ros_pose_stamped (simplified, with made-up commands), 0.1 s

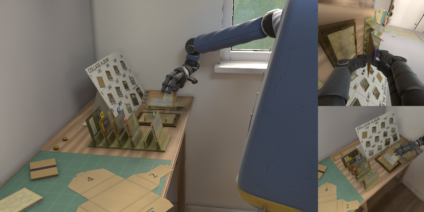R 754 -519 124, -2 96 -27, -18 26 95, 0, tips 0 -10 176, 15 10 178, -15 9 178. Base. Camera -86 861 654, 51 -79 -35, -85 -53 -2
pose: {position: {x: 0.7536, y: -0.5186, z: 0.1238}, orientation: {x: -0.077, y: 0.792, z: 0.603, w: 0.049}}
gripper: {position: 0.0000}
thumb: {thumb_x: 0.0000, thumb_y: -0.0099, thumb_z: 0.1757}
index: {index_x: 0.0152, index_y: 0.0098, index_z: 0.1777}
middle: {middle_x: -0.0152, middle_y: 0.0092, middle_z: 0.1777}
base: {forward: 0.0000, left: 0.0000, turn_left: 0.000}

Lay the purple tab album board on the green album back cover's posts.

pose: {position: {x: 0.7538, y: -0.5179, z: 0.1221}, orientation: {x: -0.077, y: 0.792, z: 0.603, w: 0.049}}
gripper: {position: 0.0005}
thumb: {thumb_x: 0.0000, thumb_y: -0.0010, thumb_z: 0.1716}
index: {index_x: 0.0152, index_y: 0.0011, index_z: 0.1742}
middle: {middle_x: -0.0152, middle_y: 0.0011, middle_z: 0.1746}
base: {forward: 0.0000, left: 0.0000, turn_left: -0.001}
